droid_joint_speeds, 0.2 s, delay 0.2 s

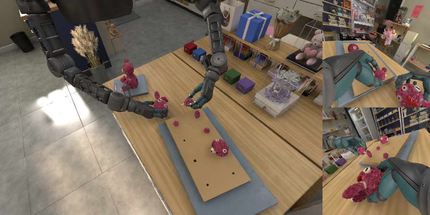R joints 17 4 -56 73 70 -33 4, 364 212 37, -46 68 -58, 83 55 -1, 75, tips 14 5 124, 26 94 125, 7 97 125, -10 43 55. L joints -27 61 -1 97 129 -33 -29, 417 358 109, 2 -75 -66, -100 1 -4, 26, tips 16 -27 127, 24 -70 125, 3 -66 123, -10 -40 66. Torso joints 439. Base. Camera 929 211 729, -63 1 -78, 13 99 -9

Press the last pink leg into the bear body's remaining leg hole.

[0.00, 0.00, 0.00, -0.01, 0.02, 0.00, -0.01, 0.37, 0.000, 0.000, 0.000, 0.000, 0.000, 0.000, 0.000, 0.000, 0.000, 0.000, 0.000, 0.000, 0.11, -0.75, 0.07, -0.44, 0.13, -0.45, -0.83, 0.88, 0.000, 0.000, 0.000, 0.000, 0.000, 0.000, 0.000, 0.000, 0.000, 0.000, 0.000, 0.000, -0.001, 0.000, 0.000, 0.00]
